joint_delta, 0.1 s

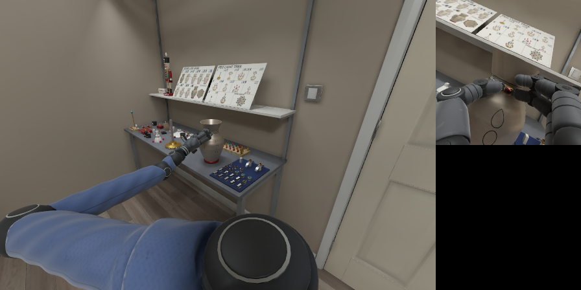R joints 79 -3 99 109 -22 4 -10, 452 -987 966, -26 -93 27, -86 35 37, 21, tips 0 -23 158, 15 21 160, -15 22 160. Torso joints 431. Base. Head -72 22. Camera 84 -93 1284, 28 -88 -38, -95 -31 0

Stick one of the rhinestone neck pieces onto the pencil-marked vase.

R501504498497502500497501t500500501i500499499m500499500 B500500500 E500500
